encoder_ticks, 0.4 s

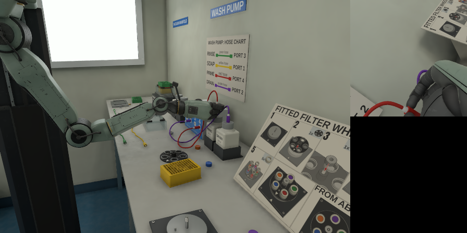R joints -79 20 89 -32 -31 118, 258 749 198, -18 98 -12, 98 18 -5, 0, tips 21 42 128, 24 68 130, 8 54 76, -14 51 68. Torso joints 685. Base. Camera 1075 91 458, -84 45 -29, 48 88 -1
1150,2279,3066,1688,1696,3389,0,21,42,128,24,68,130,8,54,76,-14,51,68,685,0,0,2048

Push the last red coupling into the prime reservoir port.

1150,2279,3066,1689,1695,3389,0,23,47,126,25,63,128,8,54,76,-14,51,67,685,0,0,2048
